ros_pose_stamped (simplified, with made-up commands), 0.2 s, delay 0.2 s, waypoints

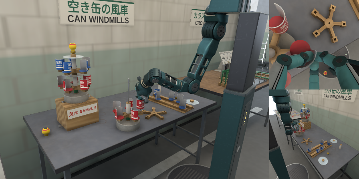R 344 279 175, 23 -44 -87, -88 -47 0, 0, tips 0 -10 152, 5 3 151, -5 3 151. Base. Camera -387 1195 643, 63 -71 -32, -74 -67 2
pose: {position: {x: 0.3441, y: 0.2787, z: 0.1746}, orientation: {x: 0.828, y: -0.498, z: 0.222, w: 0.133}}
gripper: {position: 0.0000}
thumb: {thumb_x: 0.0000, thumb_y: -0.0103, thumb_z: 0.1517}
index: {index_x: 0.0048, index_y: 0.0028, index_z: 0.1511}
middle: {middle_x: -0.0047, middle_y: 0.0027, middle_z: 0.1506}
base: {forward: 0.0000, left: 0.0000, turn_left: 0.000}

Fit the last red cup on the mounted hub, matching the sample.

pose: {position: {x: 0.3426, y: 0.2774, z: 0.1686}, orientation: {x: 0.830, y: -0.500, z: 0.212, w: 0.126}}
thumb: {thumb_x: 0.0000, thumb_y: 0.0026, thumb_z: 0.1447}
index: {index_x: -0.0002, index_y: -0.0072, index_z: 0.1461}
middle: {middle_x: -0.0017, middle_y: -0.0053, middle_z: 0.1466}
base: {forward: 0.0003, left: 0.0000, turn_left: -0.001}
